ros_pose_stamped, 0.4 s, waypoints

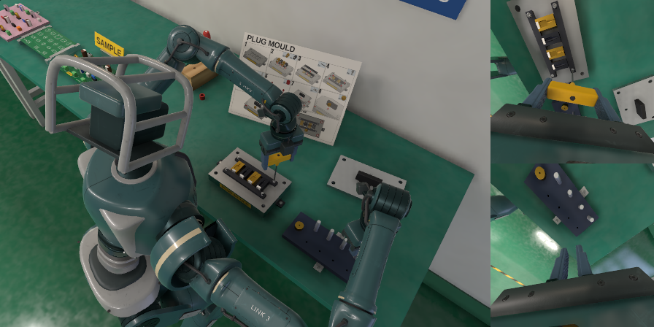R 381 -401 182, -1 0 -100, 97 -24 -1, 16. L 403 -71 155, 0 0 -100, 98 -21 0, 75. Base. Camera -48 -517 944, 37 49 -79, 82 -57 2
right_pose: {position: {x: 0.3812, y: -0.4011, z: 0.1821}, orientation: {x: -0.788, y: -0.616, z: 0.004, w: 0.001}}
right_gripper: {position: 0.0159}
left_pose: {position: {x: 0.4029, y: -0.0706, z: 0.1553}, orientation: {x: -0.779, y: -0.628, z: 0.003, w: 0.000}}
left_gripper: {position: 0.0755}
base: {forward: 0.0000, left: 0.0000, turn_left: 0.000}

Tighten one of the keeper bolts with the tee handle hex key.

right_pose: {position: {x: 0.3813, y: -0.4009, z: 0.1824}, orientation: {x: -0.788, y: -0.616, z: 0.004, w: 0.001}}
left_pose: {position: {x: 0.4037, y: -0.0707, z: 0.1502}, orientation: {x: -0.780, y: -0.626, z: 0.003, w: 0.001}}
left_gripper: {position: 0.0658}
